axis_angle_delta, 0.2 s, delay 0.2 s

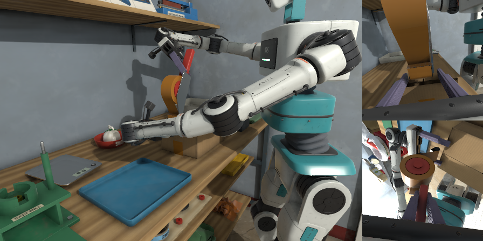R 442 -62 336, -45 67 -59, -41 -75 -53, 22. L 470 -20 131, -48 -86 -17, -87 48 -1, 84. Base. Camera 368 844 400, 10 -95 -28, -99 -10 -3

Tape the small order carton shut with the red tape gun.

right position: 1.4 2.4 -2.2; rotation: -0.85 0.53 0.00 6.9; gripper: 0.0
left position: 0.0 0.1 -0.5; rotation: 0.97 -0.23 0.06 0.9; gripper: 8.4
base: 0.0 0.0 0.0
